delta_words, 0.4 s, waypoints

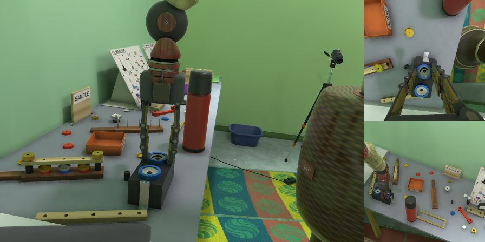R -31 271 580, -1 100 0, 100 1 1, 45. Camera 350, 3 32 95, 100 -8 0

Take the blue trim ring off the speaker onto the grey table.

R right 1 up 10 tipaway 0 close 10
